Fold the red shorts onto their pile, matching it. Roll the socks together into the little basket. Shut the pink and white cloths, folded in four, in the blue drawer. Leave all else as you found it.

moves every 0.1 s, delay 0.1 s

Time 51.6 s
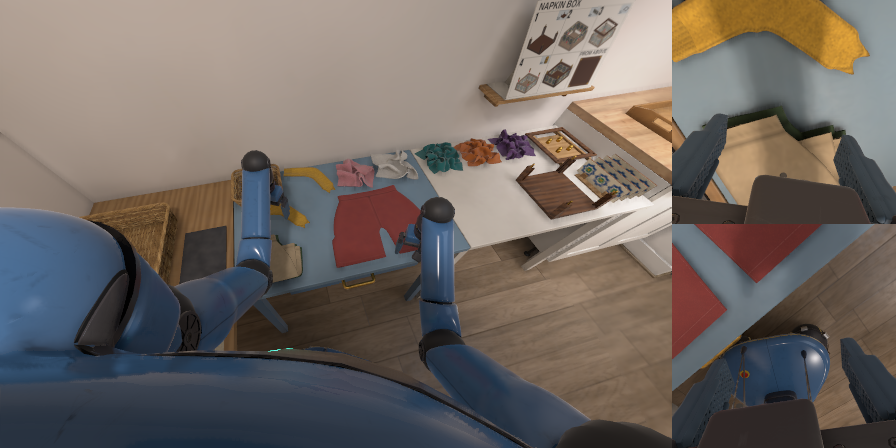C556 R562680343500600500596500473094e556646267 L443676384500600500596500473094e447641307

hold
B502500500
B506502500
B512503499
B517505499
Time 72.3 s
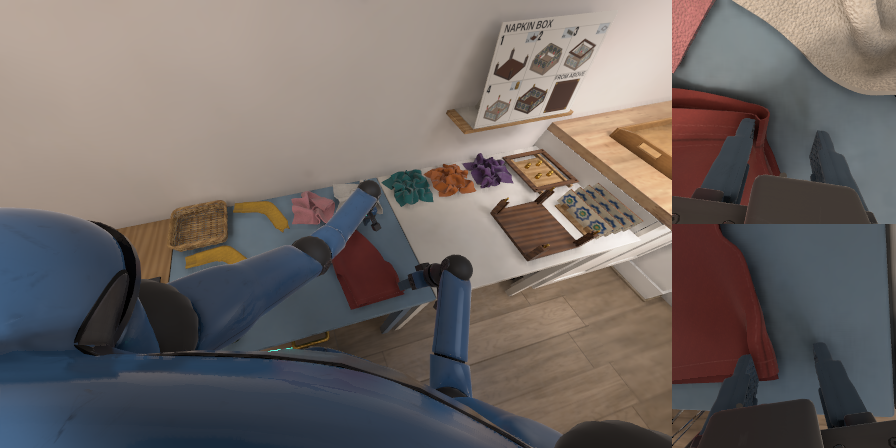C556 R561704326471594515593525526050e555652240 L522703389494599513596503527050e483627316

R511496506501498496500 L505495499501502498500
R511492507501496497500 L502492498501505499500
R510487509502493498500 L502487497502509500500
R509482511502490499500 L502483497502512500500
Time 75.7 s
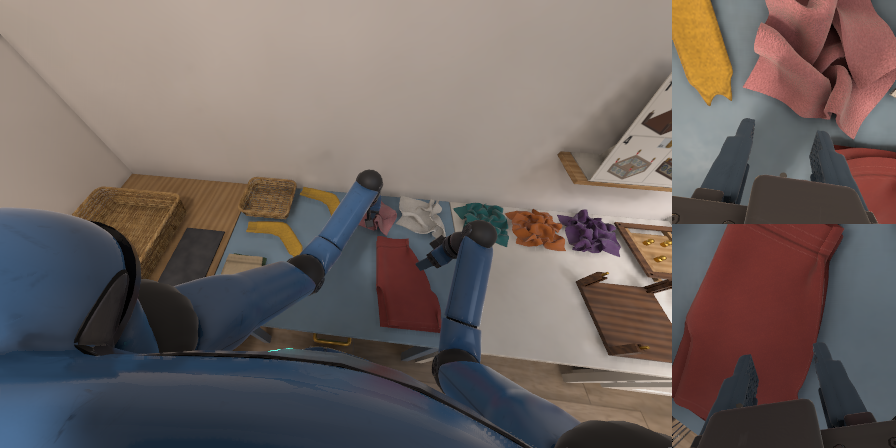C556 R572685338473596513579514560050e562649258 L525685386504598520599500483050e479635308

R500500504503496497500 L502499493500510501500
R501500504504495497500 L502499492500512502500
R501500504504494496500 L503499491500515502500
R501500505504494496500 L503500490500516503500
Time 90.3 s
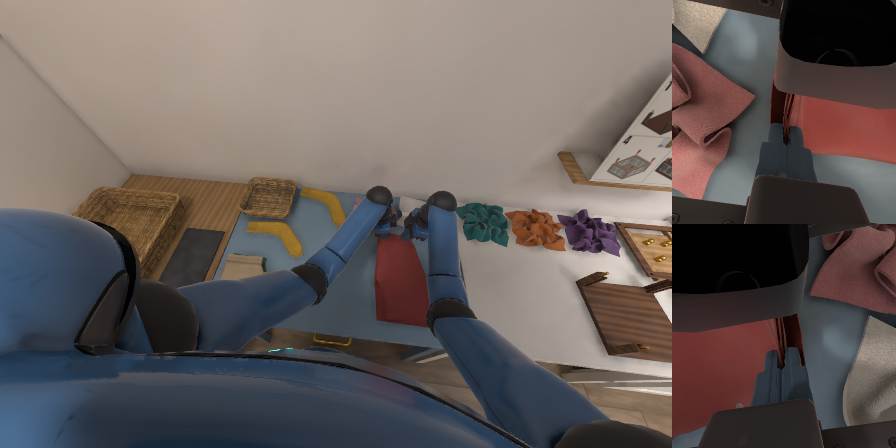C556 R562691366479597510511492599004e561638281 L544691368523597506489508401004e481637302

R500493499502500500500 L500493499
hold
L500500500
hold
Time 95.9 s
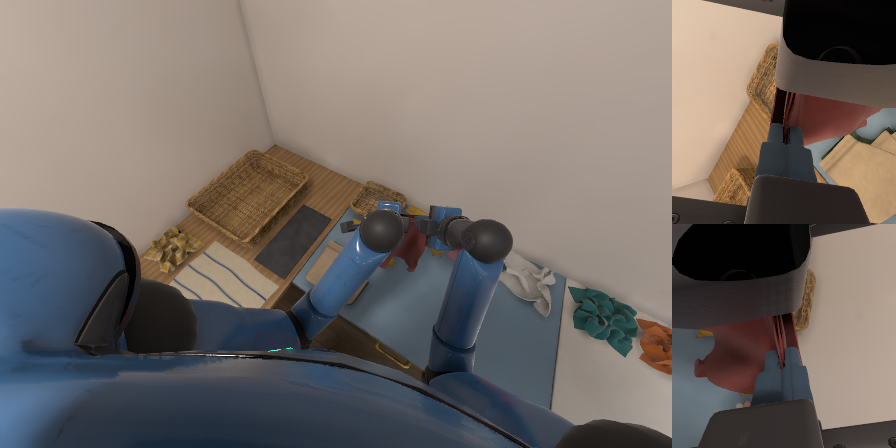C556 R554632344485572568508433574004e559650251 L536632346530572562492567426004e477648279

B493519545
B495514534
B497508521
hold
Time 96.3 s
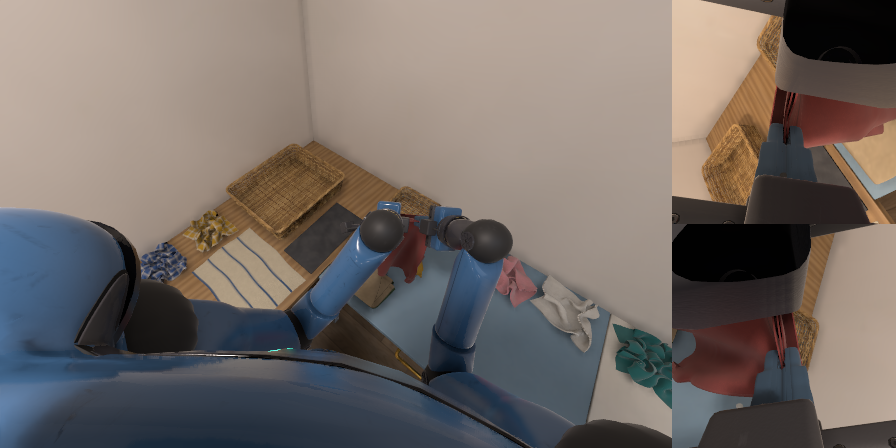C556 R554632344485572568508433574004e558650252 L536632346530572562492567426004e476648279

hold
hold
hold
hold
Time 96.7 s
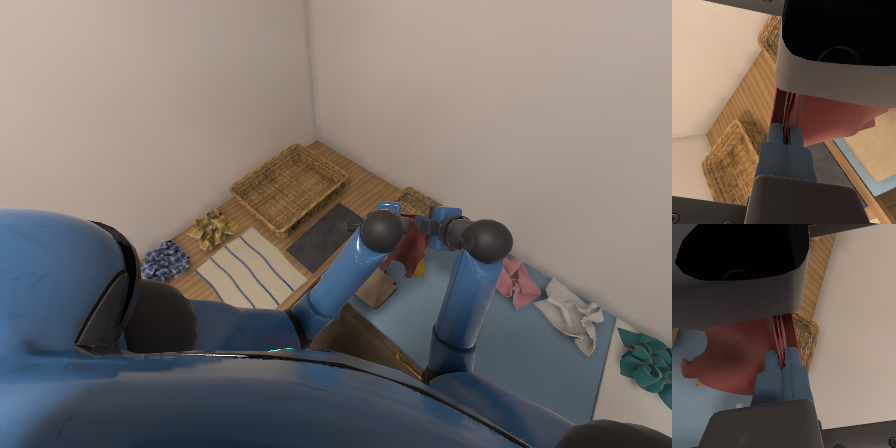C556 R554632344485572568508433574004e555650253 L536632346529573562492567426004e473648279

hold
hold
hold
hold
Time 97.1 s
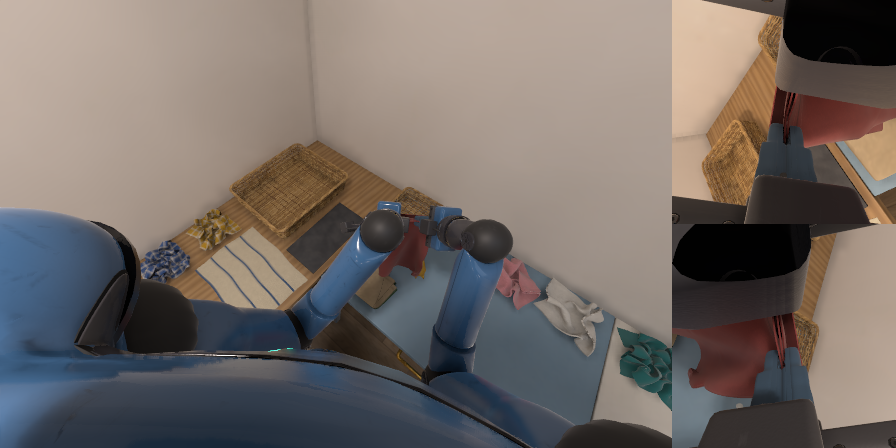C556 R554632344485572568508433574004e556650253 L536632346529572562492567426004e474648279

hold
R500500504500503500500 L500500505500502500500
R499500508500505500500 L500500511500505500500
R498500512500507500500 L500500516500508500500
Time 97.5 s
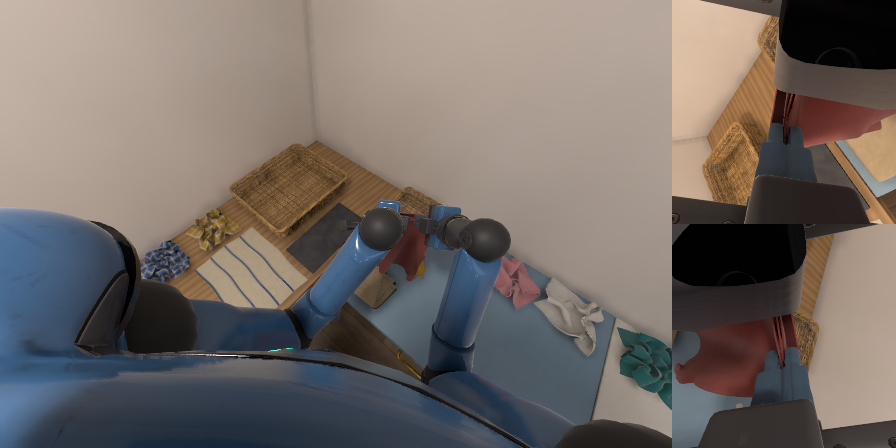C556 R554632346487572568511433573004e555650254 L536632349531573561489567426004e473648280

R498500515500509500500 L501500520500509500500
R499500516500511499500 L502501523500510499500
R499501517500512499500 L502501524500512499500
R498501518501512500500 L502501525501513500500
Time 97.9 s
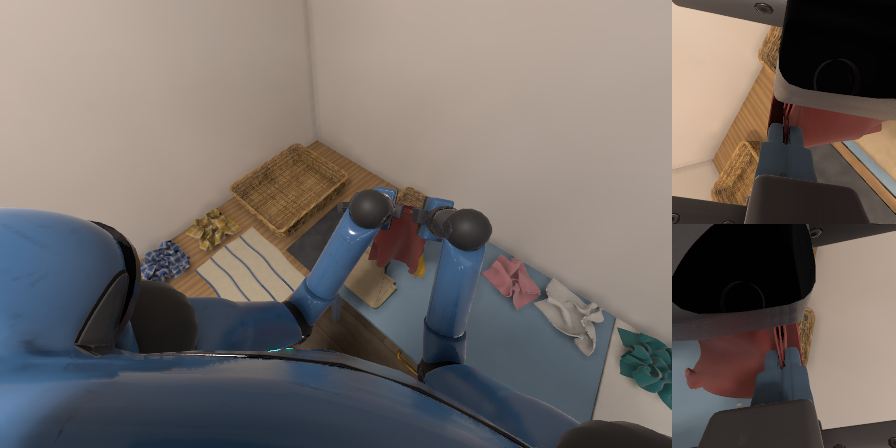C556 R554633352497573569521433571004e554649257 L537633357540573556479567428004e473647284

R498501519501513500500 L502500525501513500500
R499501519500513500500 L502501526500513500500
R499500518500513500500 L501501526500512500500
R499500518500512500500 L501501525500512500500
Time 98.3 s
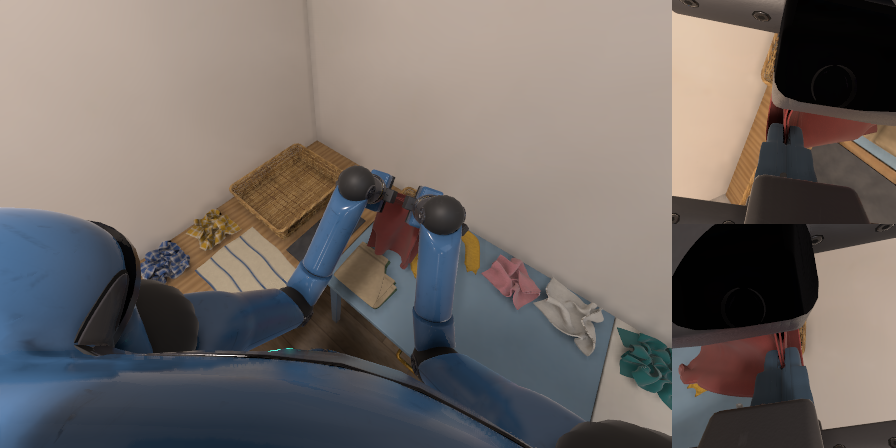C556 R553633360510572568534433566004e551647263 L538634369550573547465567434004e473644292

R498501517500512500500 L501500523500512500500
R498501515500511500500 L501500520500510500500
R499500512501509500500 L501500518501509500500
R499499509501507500500 L501500514501507500500
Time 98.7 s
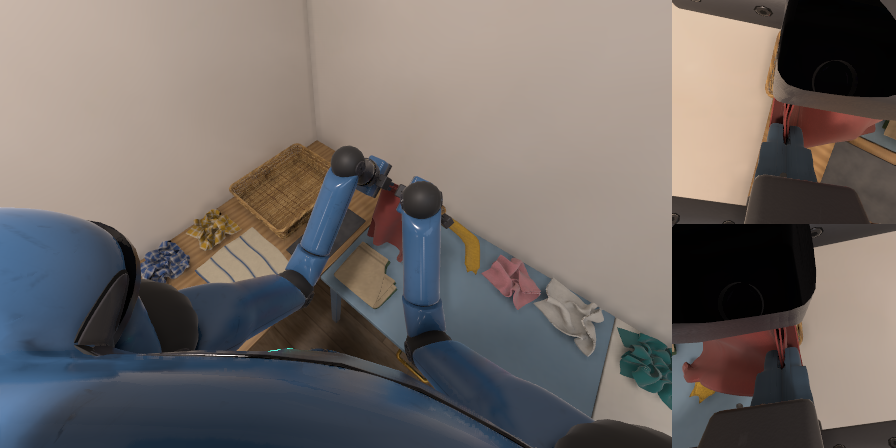C556 R553634368522573565545433559004e548645269 L539634378557573538455567441004e473641301

R500499507500506500500 L500499510500505499500
R500500504 L500500505500503500500
hold
hold
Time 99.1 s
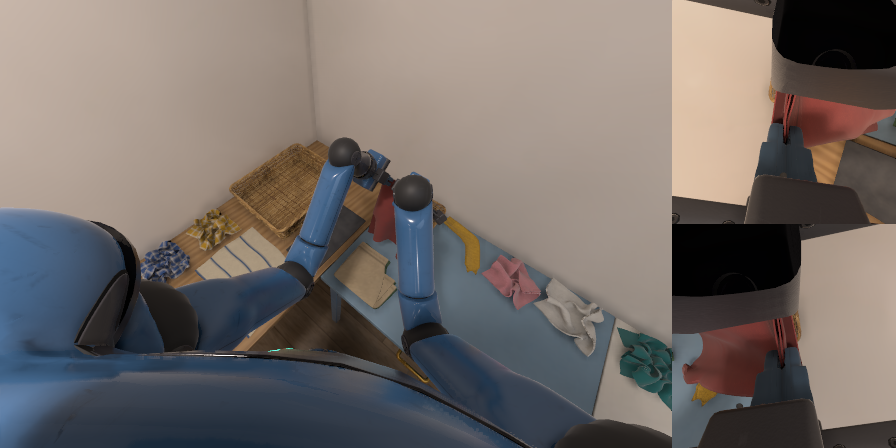C556 R553634370527572564549433556004e547643273 L539634382560572534451567444004e473638305

hold
hold
hold
R499505498500500501500 L498505498
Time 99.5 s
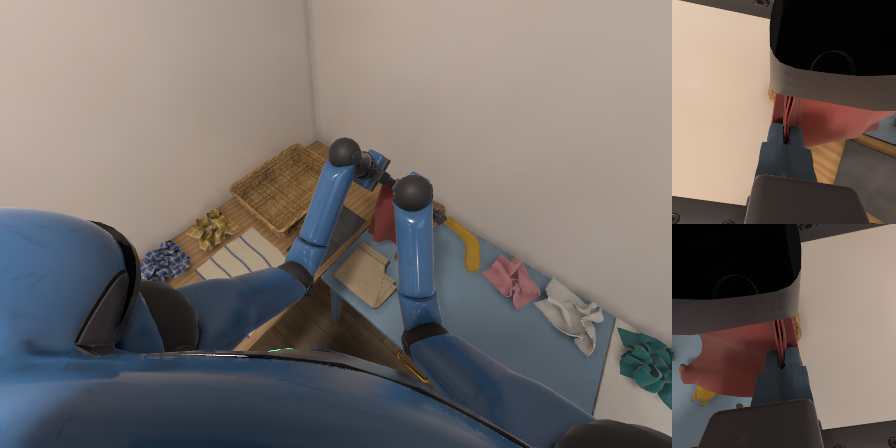C556 R553634371526572564549433556004e547643273 L539634382560572535451567444004e473638305

R497511496 L497511497
R496515494499500501500 L497515495499501501500
R496517493 L496517493
R495518492499500501500 L494518492499500501500
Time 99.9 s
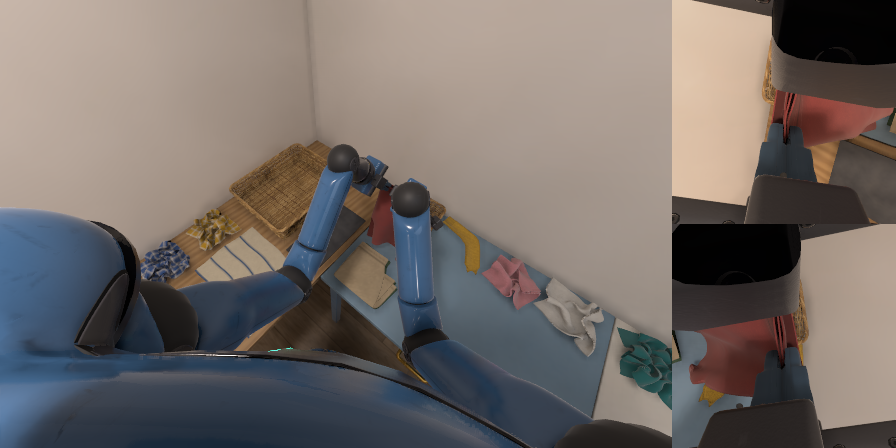C556 R551640369525573563550434557004e547644270 L538640381559573533450566444004e472640303

R494518491499501501500 L494518491498500501500
R493517489498501502500 L492518489498500502500
R491517487498500502500 L490517487498500502500
R488517484497500502500 L488516485498500503500
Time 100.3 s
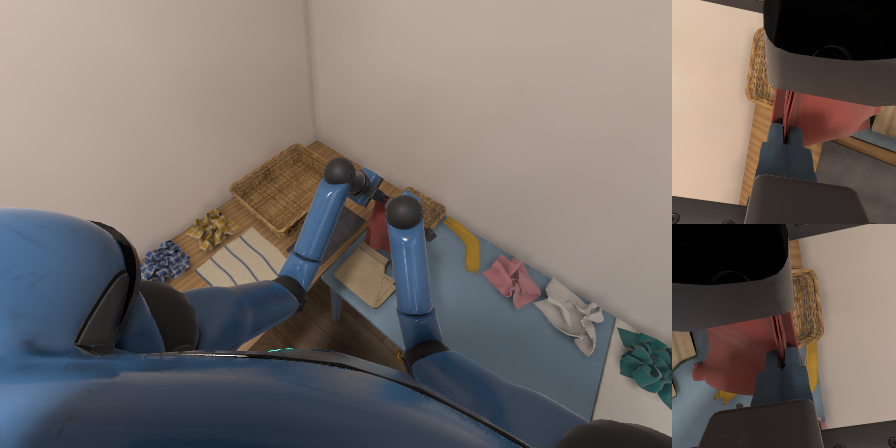C556 R548648365524575561551437558004e547647264 L535648377558575532449563442004e469643298

R486517482497500503500 L486517482497500503500
R485517480497500503500 L485517480496500503500
R484516479496500503500 L484516480496500503500
R484516480496500503500 L484516480497500503500
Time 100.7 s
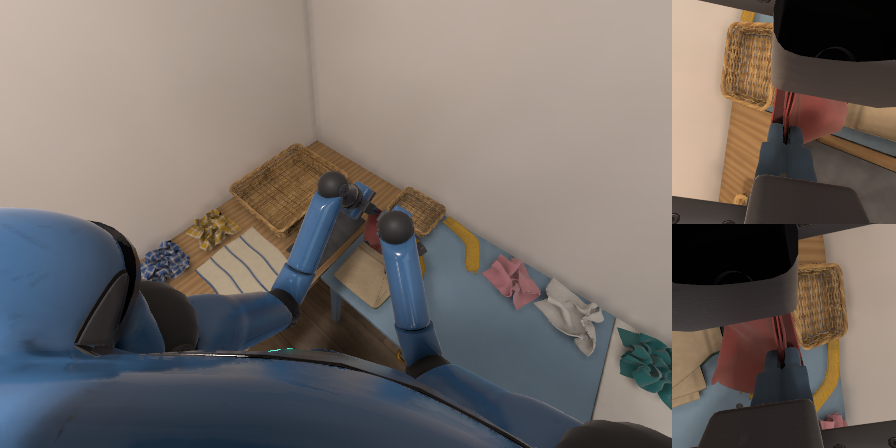C556 R542655357521579558554441561004e547649257 L528655369555579528447558439004e465647291

R484516481496500503500 L484517480497500503500
R485517481496500503500 L485517481496500503500
R485517480497500503500 L485517481496500503500
R484517480497500504500 L484517480496500504500
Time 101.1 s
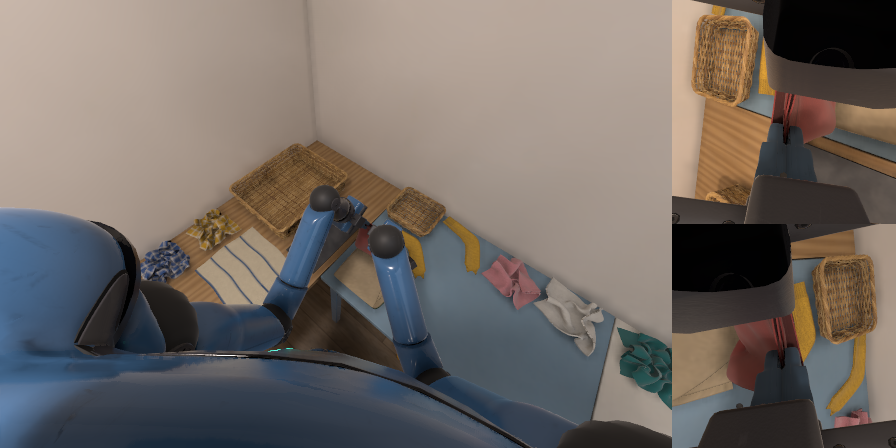C556 R535663348517583553556447564004e547651251 L522663360551583524444553436004e460650283

R483517480496500504500 L483517480496500504500
R483517480496500503500 L484517480497501503500
R485517481496500503500 L484517481496501503500
R486515482496500503500 L485515482496500503500
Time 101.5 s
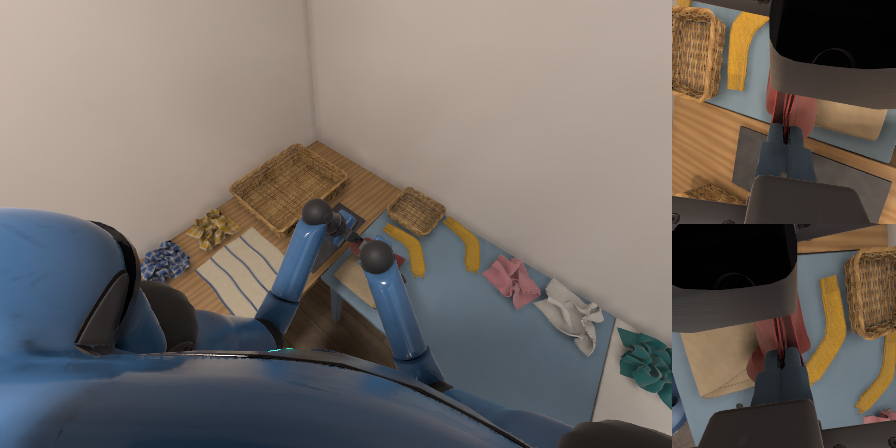C556 R528670340513586549559453566004e548652244 L514670352547586519441547434004e456652275

R487513484497500503500 L487513484497500503500
R489511487497500502500 L490511488498500503500
R492509490498500502500 L492508491498500502500
R496504495 L496504495
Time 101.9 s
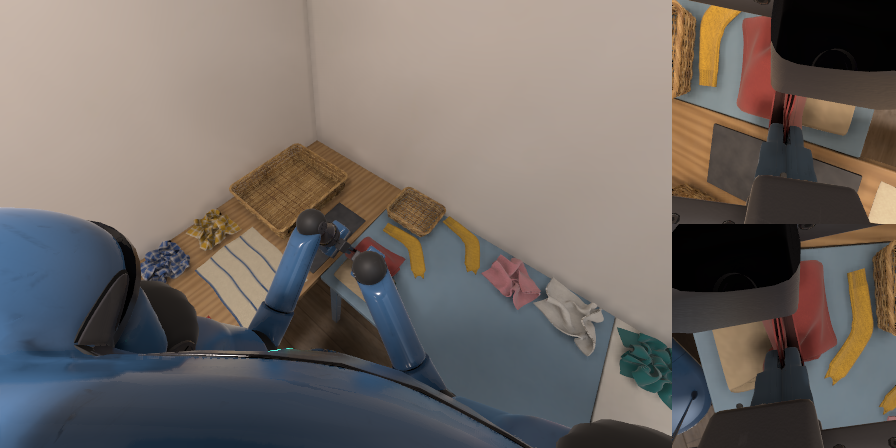C556 R522676333510589545560459568004e550652239 L509676345543589515440541432004e452652268

R499501499499500501500
L500500500
hold
hold
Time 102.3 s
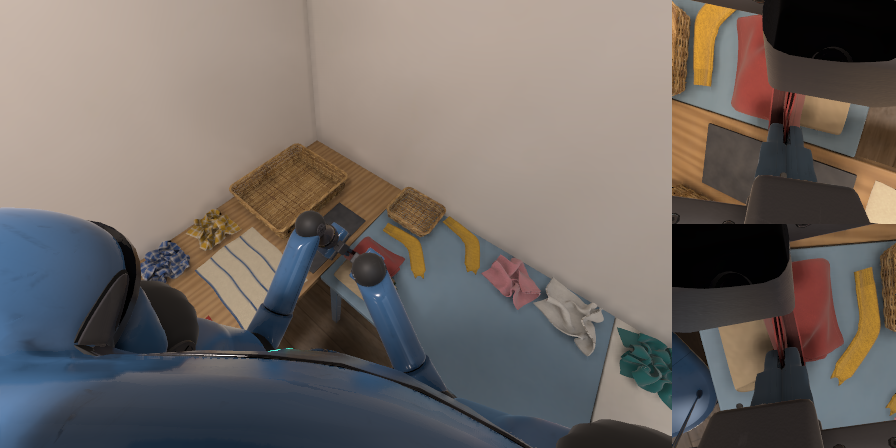C556 R522677333509589544561460568004e550652239 L508677345543589515440541432004e452652268

hold
R498499496 L498500496499500500500
R495499493499500500500 L495500493498500500500
R493500490498500500500 L493501491498501501500
R491500489497501500500 L492501489497501501500
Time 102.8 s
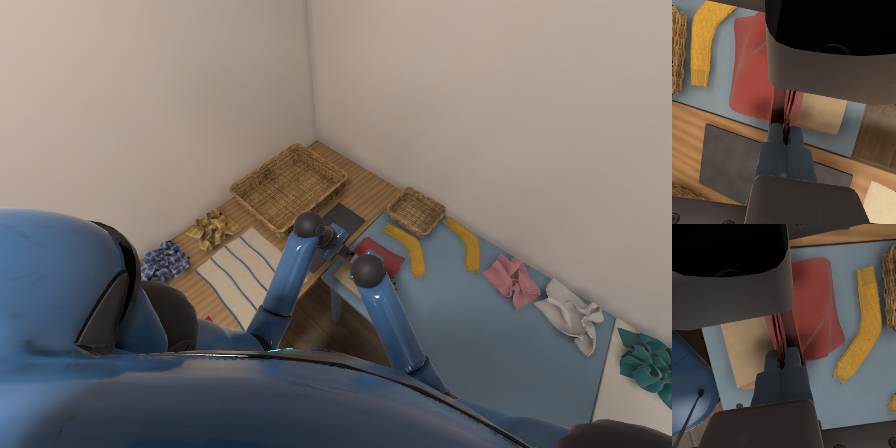C556 R521677331509589544561460569004e550652239 L507677343543589514440540431004e451653267

R491500487496501501500 L491501488497501501500
R490500486496501501500 L490501487497501501500
R489500486496501500500 L490502486496501500500
R489500485496501500500 L490502485496501500500
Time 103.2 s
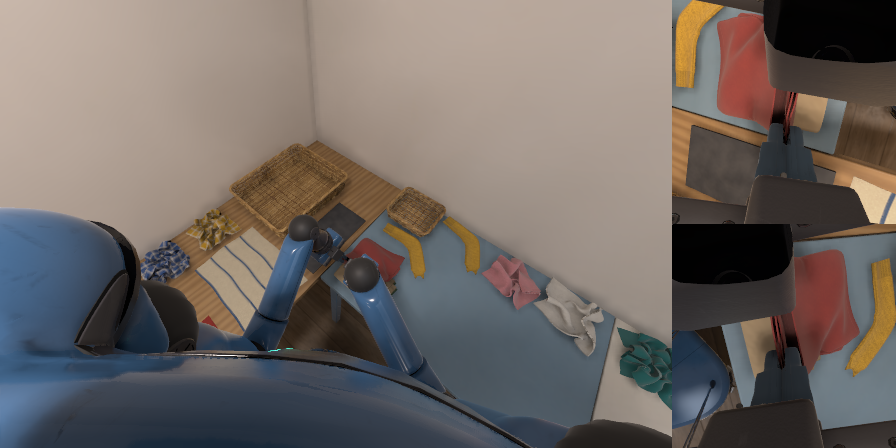C556 R517677326509591539562464570004e550652239 L503677338542590510438537431004e450653263

R489500486497501501500 L489501485496501501500
R490500486497501501500 L490501487496501501500
R491500487496501501500 L491501488497501501500
R492500488 L492501489498501501500
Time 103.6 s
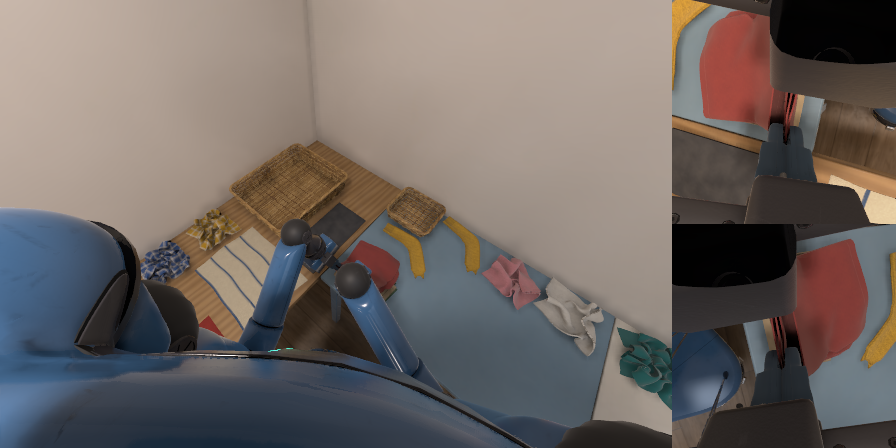C556 R512677320509593535563467570004e549652239 L499678332542591504437532429004e449653259

R493500491498500500500 L494501491498500501500
R495500493498500500500 L495501493498500500500
R497500497
R499500499
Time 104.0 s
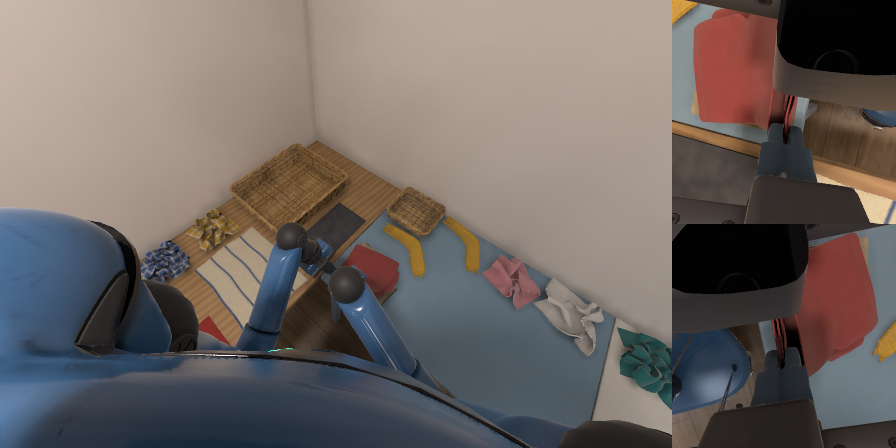C556 R509677315509595531564470571004e549652239 L496679328541591501436530429004e447652256

hold
hold
hold
hold
B501508500
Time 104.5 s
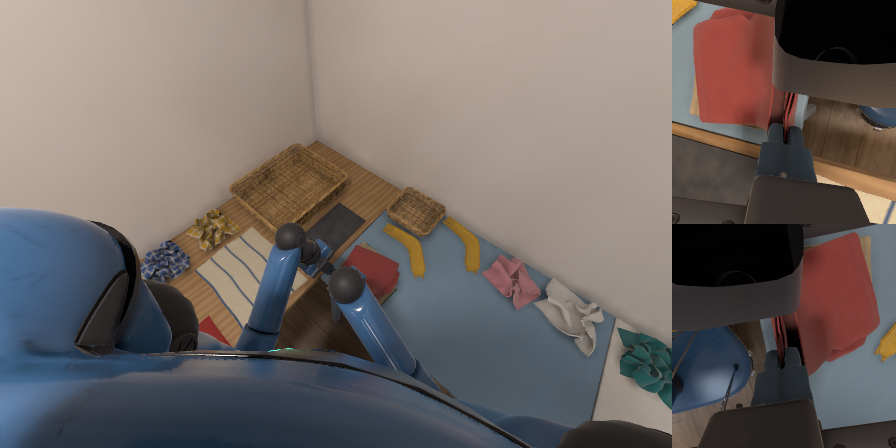C556 R509677315509595531564470571004e549652238 L496679328541591501436530429004e447652256

B502520500
B503531499
B504534499
B504530500
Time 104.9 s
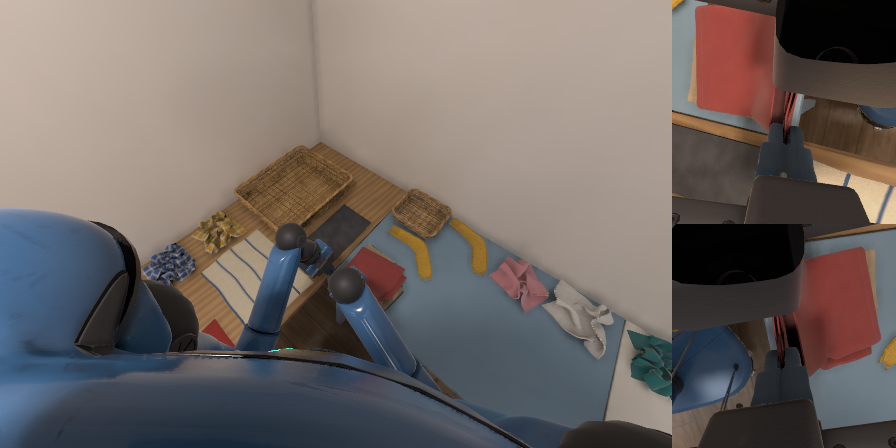C556 R508677316508595532564471571004e549652238 L495679328541591501436529429004e448652256

B502518500
hold
L508498496
hold
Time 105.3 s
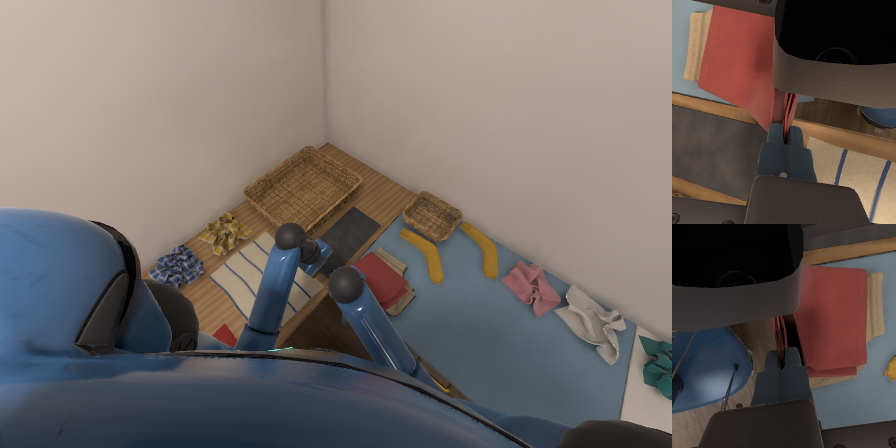C556 R510677315510595531564470571004e551652238 L497679327542591500436530429004e450652255

hold
hold
hold
hold
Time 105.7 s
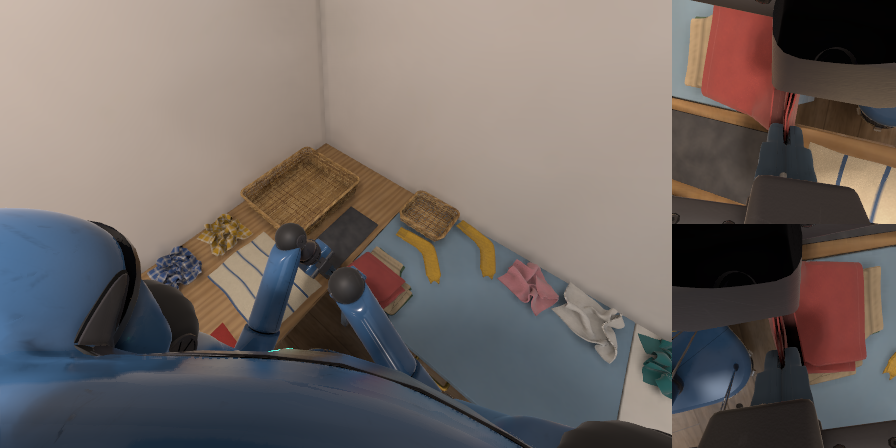C556 R509677315509595531564470571004e549652238 L496679328541591501436530429004e447652256

hold
hold
hold
hold
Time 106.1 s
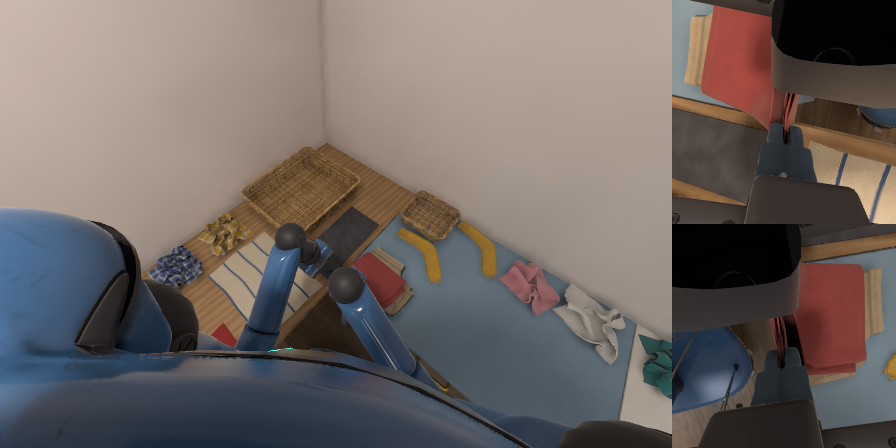C556 R509677315509595531564470571004e548652239 L495679328541591501436530429004e447652256

B501498500
B506489501
B513475502
B518463502
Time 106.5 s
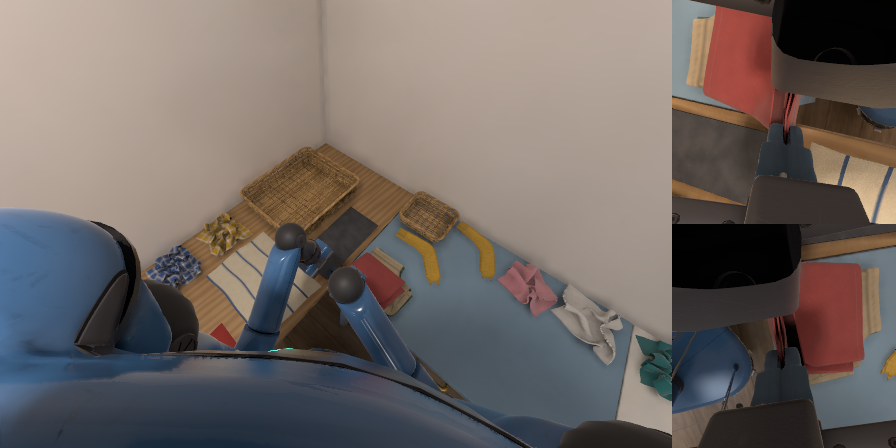C556 R510677315510594531563470571004e550652238 L497679328542591501436530429004e449652256

B520458501
B519462501
B514472501
B506488501
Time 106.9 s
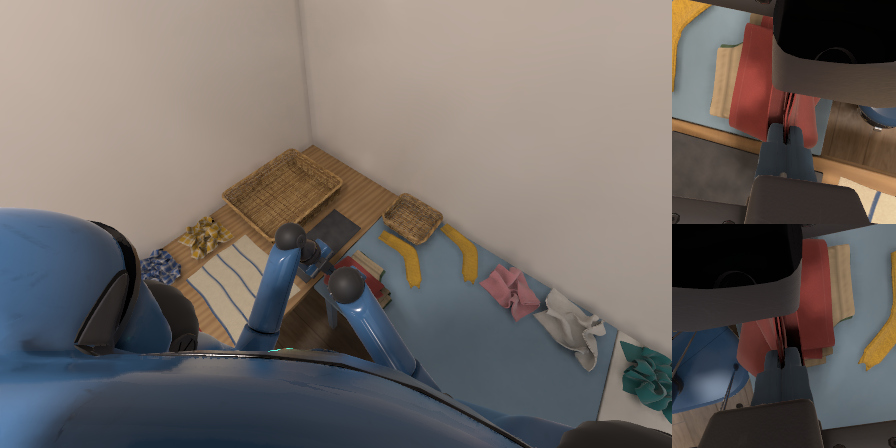C556 R507677315508595531564471571004e543652238 L494679328540591501436529429004e442652256

hold
hold
hold
hold
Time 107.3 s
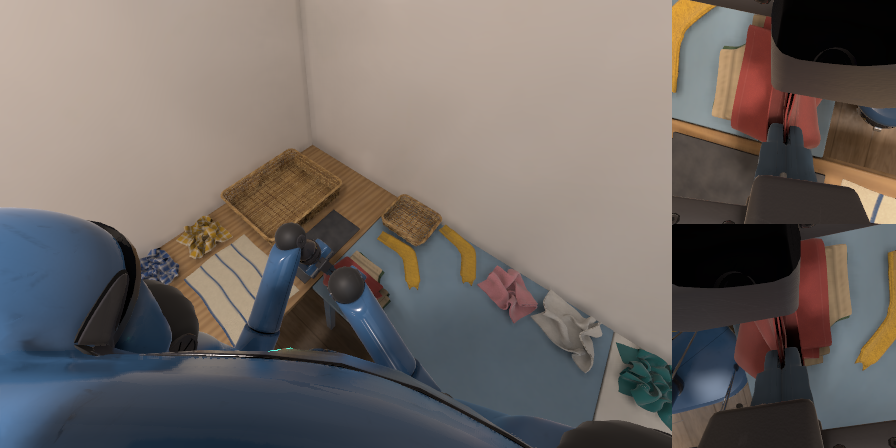C556 R510677315510594531563470571004e552652239 L497679328542591501436530429004e450652257

hold
hold
hold
hold
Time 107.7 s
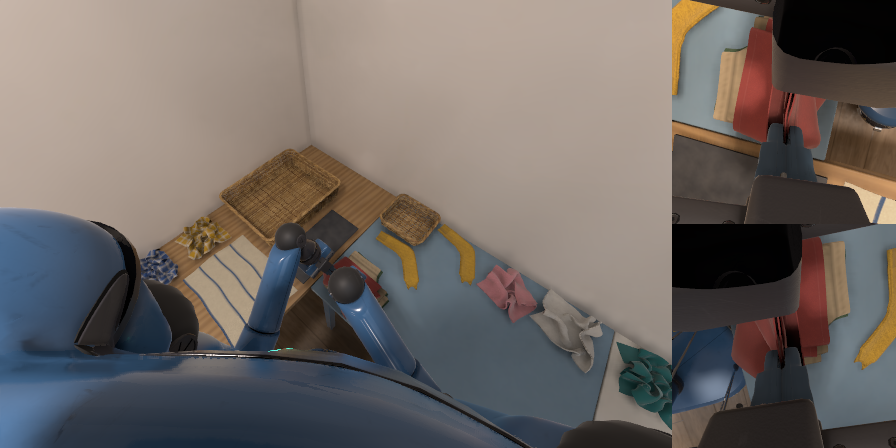C556 R508677315508595531564471571004e547652238 L495679328541591501436529429004e446652256

hold
hold
hold
R503503506500500503500 L503503506500500503500
